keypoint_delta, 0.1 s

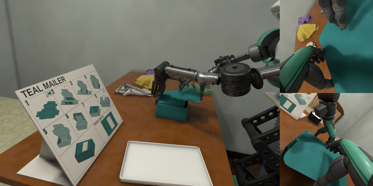R 282 319 975, -30 95 8, -92 -31 24, 96, tips 16 -16 122, 21 100 125, 4 100 125, -13 101 122, -28 99 105. L 118 374 1001, -19 98 4, -24 0 -97, 63, tips 15 -8 124, 19 -86 125, 4 -86 125, -13 -86 122, -28 -88 109. Base. Camera 434, 2 32 95, 100 -5 0

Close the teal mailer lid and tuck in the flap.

R484503504490497503508503500t499513504i500500500m500500500r500500500l500501500 L502500499501501506500501497t500500500i502500500m500500500r500500500l500500500 B500500500
